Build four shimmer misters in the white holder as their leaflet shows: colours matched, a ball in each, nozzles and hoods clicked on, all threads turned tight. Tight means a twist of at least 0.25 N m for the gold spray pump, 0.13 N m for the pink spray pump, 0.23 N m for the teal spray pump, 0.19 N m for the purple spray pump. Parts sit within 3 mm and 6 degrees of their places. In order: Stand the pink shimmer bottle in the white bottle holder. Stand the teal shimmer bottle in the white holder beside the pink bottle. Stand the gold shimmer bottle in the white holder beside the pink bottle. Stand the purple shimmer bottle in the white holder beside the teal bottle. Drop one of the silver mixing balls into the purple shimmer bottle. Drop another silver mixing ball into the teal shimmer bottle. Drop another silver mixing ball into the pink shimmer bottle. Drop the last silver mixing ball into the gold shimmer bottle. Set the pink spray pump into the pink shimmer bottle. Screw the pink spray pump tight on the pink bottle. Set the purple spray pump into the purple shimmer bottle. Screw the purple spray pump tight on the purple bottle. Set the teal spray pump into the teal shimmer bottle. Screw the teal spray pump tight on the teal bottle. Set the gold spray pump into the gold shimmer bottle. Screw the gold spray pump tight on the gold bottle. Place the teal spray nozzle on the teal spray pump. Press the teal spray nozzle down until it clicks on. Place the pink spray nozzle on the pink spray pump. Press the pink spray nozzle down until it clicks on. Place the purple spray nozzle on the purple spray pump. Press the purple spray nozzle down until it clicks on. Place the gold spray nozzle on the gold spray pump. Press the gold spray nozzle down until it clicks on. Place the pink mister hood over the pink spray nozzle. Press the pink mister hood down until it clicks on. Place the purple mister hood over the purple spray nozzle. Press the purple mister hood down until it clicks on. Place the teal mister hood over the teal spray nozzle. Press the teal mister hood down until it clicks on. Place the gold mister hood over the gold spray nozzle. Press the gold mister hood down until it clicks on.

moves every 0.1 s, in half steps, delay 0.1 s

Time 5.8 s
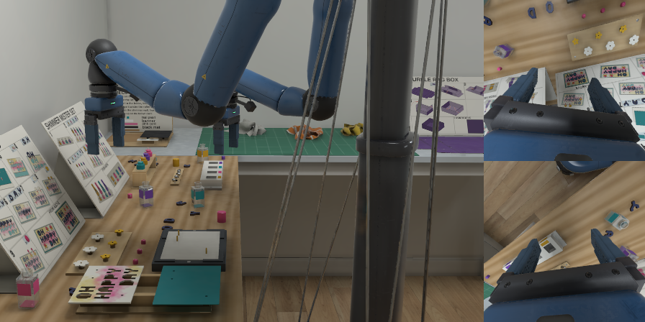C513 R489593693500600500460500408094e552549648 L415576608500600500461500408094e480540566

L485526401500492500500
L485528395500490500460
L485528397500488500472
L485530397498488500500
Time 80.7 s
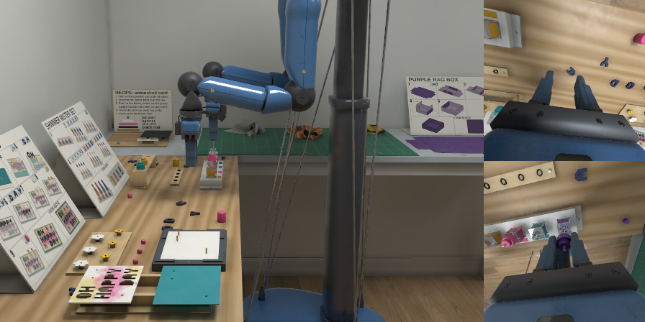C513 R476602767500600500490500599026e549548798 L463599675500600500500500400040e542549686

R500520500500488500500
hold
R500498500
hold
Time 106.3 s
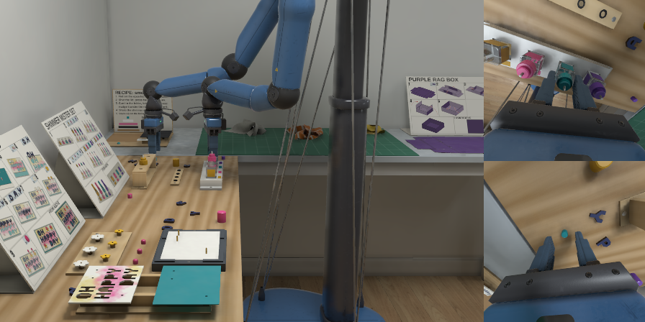C513 R417619805500600500484500401040e494537798 L475610751500600500473500596034e531548694

L500500500500384500500
L500500500500382500500
L500500500500382500500
L502500500500384500500
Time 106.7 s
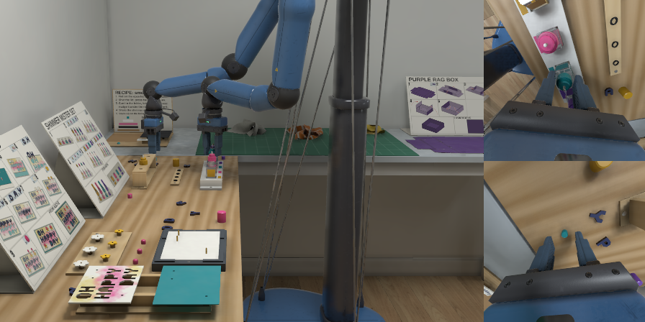C513 R417620805500600500484500401040e494537798 L475610751500600500404500528034e531548694

L502500500500384500500
L500498500500382500500
L500498500500382500500
L500500500500384500500
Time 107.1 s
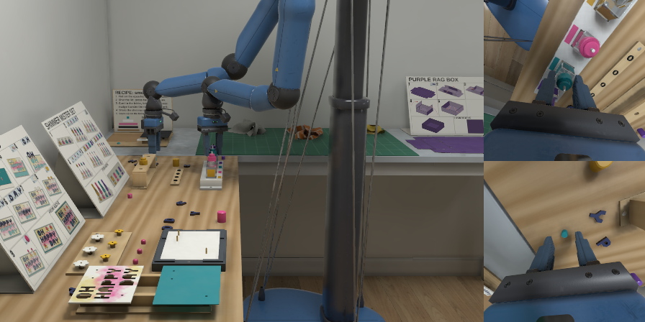C513 R417619805500600500484500401040e494537798 L475609751500600500418500443034e531549694

L500500500500384500500
L500500500500382500500
L500500500500382500500
L500500500500384500500
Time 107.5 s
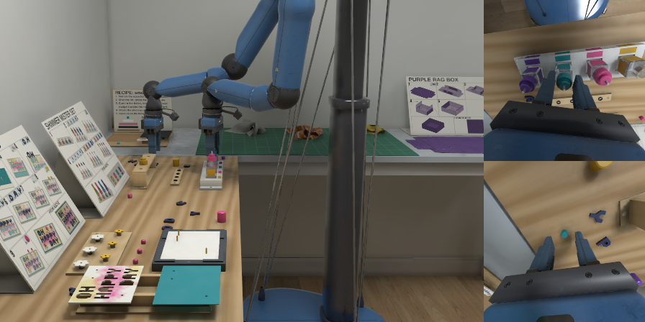C513 R417620805500600500484500401040e494537798 L475610751500600500494500400034e531549694

L500498500500384500500
L500498500500382500500
L500500500500382500500
L502500500500384500500
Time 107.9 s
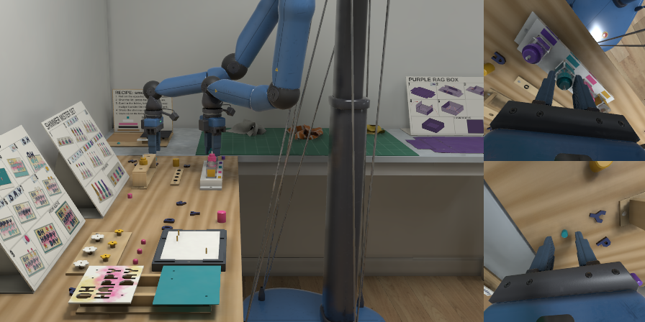C513 R417620805500600500484500401040e494537798 L475609751500600500566500425034e531548694

L502500500500384500500
L500500500500384500500
L500500500500382500500
L500500500500390500500
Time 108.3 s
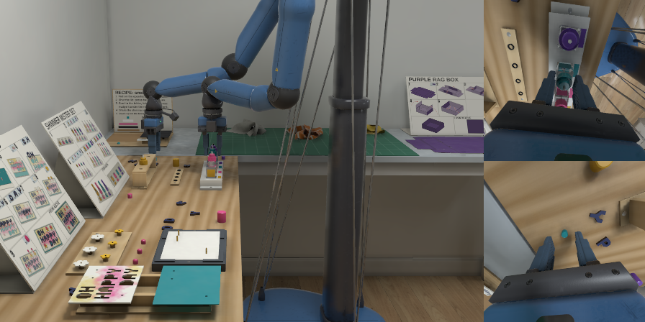C513 R417619805500600500484500401040e494537798 L475610751500600500599500515034e531548694

L500500500500434502500
L500498500500478502500
hold
hold
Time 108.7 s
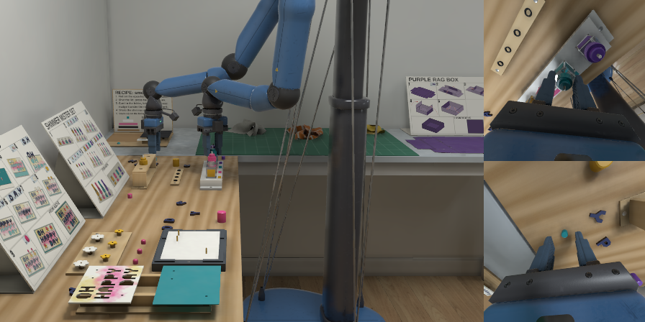C513 R417620805500600500484500401040e494537798 L475610751500600500584500554034e532549694

L500500500500500500486
hold
hold
hold
hold
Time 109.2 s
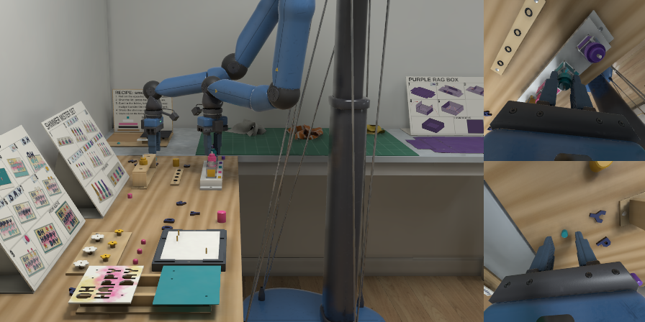C513 R417620805500600500484500401040e494537798 L475610751500600500584500554026e532549694

hold
L502500500500508500493
L502500500500550500504
L500500500500594500500
L500500500500614498500
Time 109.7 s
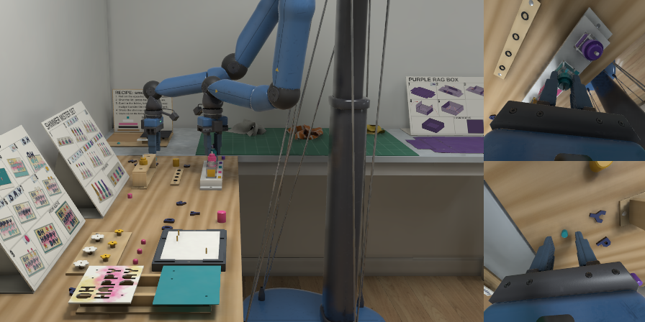C513 R417620805500600500484500401040e494537798 L475610751499600500595501530026e532549693

L500500500500616500500
L500500500500616500500
L500500500500618500500
L500500500500618500500
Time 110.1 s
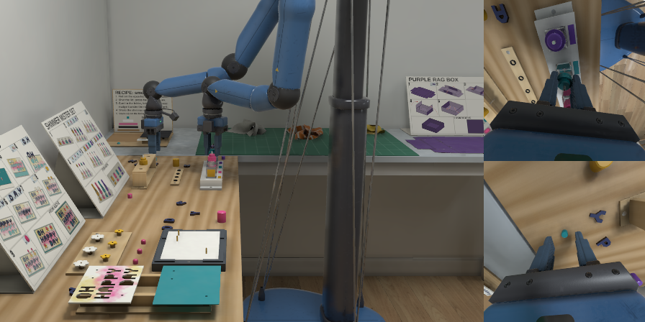C513 R418619805500600500484500401040e494537798 L475610751500600500583500445026e531549694

L500500500500616500500
L500500500500616500500
L500500500500618500500
L500500500500618500500
